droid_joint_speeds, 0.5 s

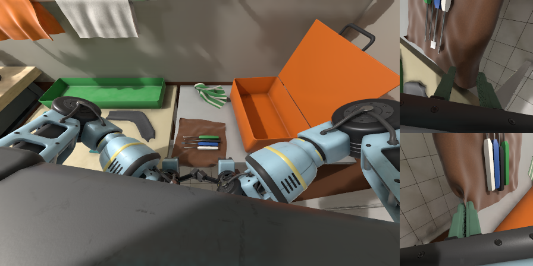R joints 108 12 -128 130 21 -90 35, 371 -43 792, 65 11 -75, 74 14 66, 3. L joints 95 26 -122 138 17 -106 40, 344 134 788, 64 12 -76, -75 -14 -65, 37. Torso joints 415. Base. Head 9 57. Camera 178 11 1308, 53 9 -84, 16 -99 0

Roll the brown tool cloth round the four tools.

[0.00, 0.00, 0.00, 0.00, 0.00, 0.00, 0.00, 1.00, -0.03, -0.02, -0.04, -0.03, -0.04, 0.01, 0.02, 0.67, 0.000, 0.000, 0.000, 0.000, 0.00, 0.00]
